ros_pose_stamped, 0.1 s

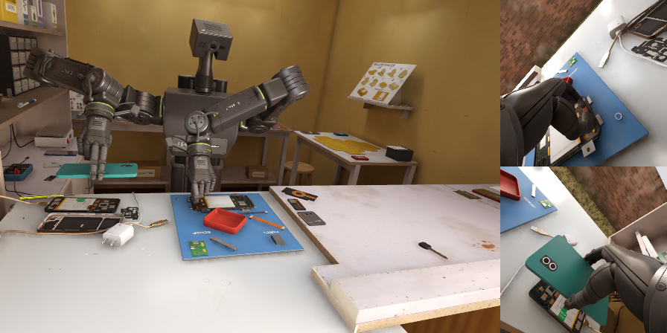R 518 -239 103, 2 -8 -100, 99 14 1, 72, tips 13 -2 105, 19 82 105, 5 82 105, -9 36 47, -19 35 43. L 492 -16 18, -1 0 -100, -99 -15 1, 4, tips 15 -27 91, 15 -50 92, 5 -38 53, -8 -35 47, -18 -35 42. Base. Camera 1260 -37 375, -93 19 -31, 16 98 12
right_pose: {position: {x: 0.5182, y: -0.2390, z: 0.1027}, orientation: {x: 0.654, y: 0.755, z: -0.023, w: 0.034}}
right_gripper: {position: 0.0721}
right_thumb: {thumb_x: 0.0130, thumb_y: -0.0024, thumb_z: 0.1049}
right_index: {index_x: 0.0193, index_y: 0.0823, index_z: 0.1051}
right_middle: {middle_x: 0.0055, middle_y: 0.0824, middle_z: 0.1054}
right_ring: {ring_x: -0.0089, ring_y: 0.0358, ring_z: 0.0466}
right_little: {little_x: -0.0186, little_y: 0.0354, little_z: 0.0428}
left_pose: {position: {x: 0.4920, y: -0.0162, z: 0.0176}, orientation: {x: 0.758, y: -0.653, z: -0.003, w: 0.002}}
left_gripper: {position: 0.0037}
left_thumb: {thumb_x: 0.0145, thumb_y: -0.0274, thumb_z: 0.0913}
left_index: {index_x: 0.0152, index_y: -0.0495, index_z: 0.0924}
left_middle: {middle_x: 0.0055, middle_y: -0.0380, middle_z: 0.0530}
left_ring: {ring_x: -0.0081, ring_y: -0.0351, ring_z: 0.0473}
left_little: {little_x: -0.0185, little_y: -0.0353, little_z: 0.0423}
base: {forward: 0.0000, left: 0.0000, turn_left: 0.000}

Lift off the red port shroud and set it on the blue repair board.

right_pose: {position: {x: 0.5183, y: -0.2390, z: 0.1028}, orientation: {x: 0.654, y: 0.755, z: -0.023, w: 0.035}}
right_gripper: {position: 0.0570}
right_thumb: {thumb_x: 0.0138, thumb_y: 0.0323, thumb_z: 0.1029}
right_index: {index_x: 0.0182, index_y: 0.0652, index_z: 0.1062}
right_middle: {middle_x: 0.0051, middle_y: 0.0661, middle_z: 0.1045}
right_ring: {ring_x: -0.0090, ring_y: 0.0360, ring_z: 0.0463}
right_little: {little_x: -0.0181, little_y: 0.0347, little_z: 0.0426}
left_pose: {position: {x: 0.4923, y: -0.0167, z: 0.0200}, orientation: {x: 0.758, y: -0.652, z: -0.003, w: 0.003}}
left_gripper: {position: 0.0000}
left_thumb: {thumb_x: 0.0174, thumb_y: -0.0459, thumb_z: 0.0794}
left_index: {index_x: 0.0190, index_y: -0.0327, index_z: 0.0804}
left_ring: {ring_x: -0.0083, ring_y: -0.0344, ring_z: 0.0481}
left_little: {little_x: -0.0182, little_y: -0.0354, little_z: 0.0422}
base: {forward: 0.0000, left: 0.0001, turn_left: 0.000}
